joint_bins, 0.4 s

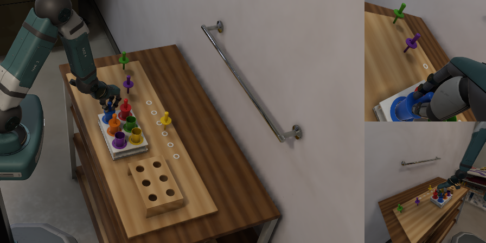R joints -44 32 136 -26 0, 361 311 926, 0 0 -100, 72 69 0, 6, tips 15 34 125, 24 53 126, 6 56 125. Torso joints 724. Base. Camera 388 -1052 2302, 13 68 -72, 99 -8 10

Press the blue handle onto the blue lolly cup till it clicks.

127 127 129 129 128 89 128 115 128 128 141 128 128 140 128 128 128 128 128
